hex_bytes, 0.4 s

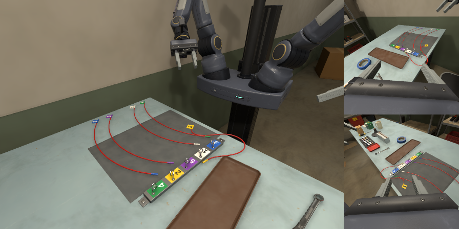R 58 195 715, 12 58 -81, -99 3 -12, 55. L 411 208 397, -90 43 5, 18 25 95, 110. Camera 447, -1 51 86, 100 2 0

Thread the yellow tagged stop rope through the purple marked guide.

84477AA6B74F72892B8807FD8007FB800800800000
